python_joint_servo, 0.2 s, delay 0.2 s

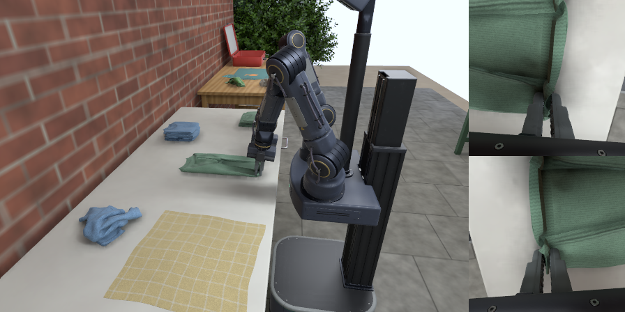R joints -22 26 10 134 -49 35 -16, 308 -80 815, 12 0 -99, 99 0 12, 8. L joints -29 31 10 130 -47 36 -11, 308 43 815, 12 0 -99, -99 0 -12, 8. Torso joints 430. Base. Camera 196 1135 1457, 17 -87 -46, -98 -18 -3
right.servo_j([-0.390, 0.462, 0.176, 2.334, -0.847, 0.603, -0.279])
right.gripper.move(0.008)
left.servo_j([-0.499, 0.538, 0.177, 2.267, -0.818, 0.629, -0.201])
left.gripper.move(0.008)
torso.move(0.430)
base.move(0.000, 0.000, 0.000)

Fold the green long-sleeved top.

right.servo_j([-0.379, 0.472, 0.174, 2.324, -0.840, 0.603, -0.290])
right.gripper.move(0.002)
left.servo_j([-0.495, 0.543, 0.172, 2.266, -0.823, 0.624, -0.200])
left.gripper.move(0.003)
